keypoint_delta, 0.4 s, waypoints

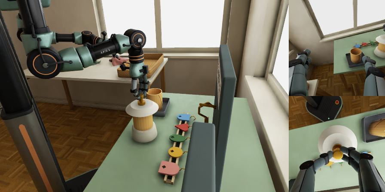R -47 358 735, 0 100 0, 45 0 89, 17, tips 0 -17 145, 12 16 146, -12 18 146. L -160 254 1164, 91 32 -25, -35 29 -89, 126, tips 0 75 145, 12 -74 147, -12 -74 147. Base. Camera 578, -4 45 89, 100 8 0

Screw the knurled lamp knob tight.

R500500501495499527505499470t500514494i500491497m500486495 L500500500500500499500500499 B500500500
